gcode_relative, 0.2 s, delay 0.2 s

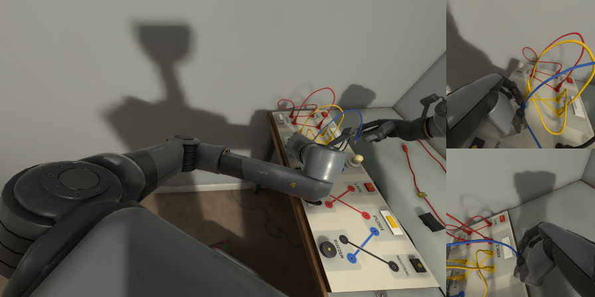R 699 -206 881, -34 70 -63, 90 4 -44, 0, tips 17 34 108, 25 55 109, 6 45 63, -14 43 56. L 582 -64 867, 56 -39 -74, -43 -89 14, 0, tips 17 -34 108, 25 -54 109, 6 -45 64, -14 -43 56. Base. Head 28 52. Camera 131 15 1332, 53 30 -79, 47 -88 -2

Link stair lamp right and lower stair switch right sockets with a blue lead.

T2 G91 G1 X-0.2 Y-0.2 Z-0.7 A0.0 B0.0 C0.0 S0.6
T2 M100 (thumb) 0.0 -1.5 -1.0
T2 M100 (index) -0.5 1.0 -1.0
